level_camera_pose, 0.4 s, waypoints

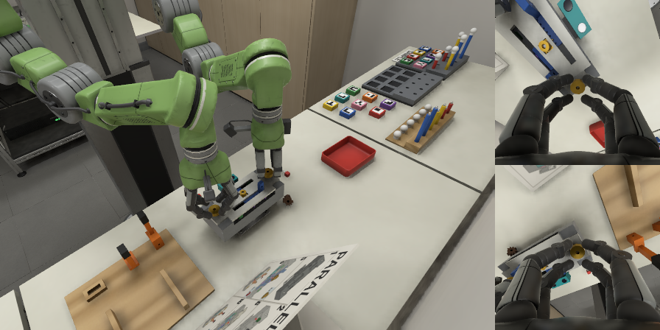R -98 471 367, 0 100 0, -97 0 -25, 12, tips 18 -14 147, 18 14 146, -18 14 146, -18 -14 146. L 22 471 474, 0 100 0, -4 0 100, 12, tips 19 14 146, 18 -14 146, -18 -14 147, -18 14 146. Base. Camera 582, -4 69 72, 100 6 0
R475618342500600500403500475012t500500500i500500500m500500500r500500500 L505618369500600500496500600012t500500500i500500500m500500500r500500500 B500500500

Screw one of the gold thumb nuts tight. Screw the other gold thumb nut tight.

R475618342500600500455500411012t500500499i500499500 L506618369500600499421500562012
